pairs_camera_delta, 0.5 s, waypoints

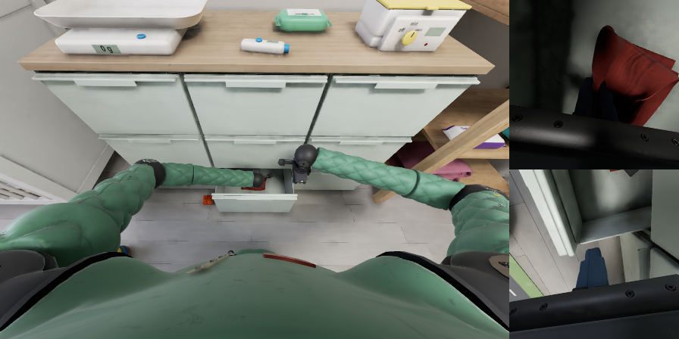R 196 53 827, 0 51 86, 1 -86 51, 0. L 10 53 1131, 0 -1 100, -1 100 1, 8. Base. Head 0 56. Camera 1044, 0 -54 -84

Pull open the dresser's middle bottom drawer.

R: position x=+0 y=+0 z=+0 | L: position x=-1 y=-10 z=+0 rotation rx=+2.7 ry=-0.3 rz=+0.2 grip=+30 | base forward=+0 left=+0 turn_left=+0.1
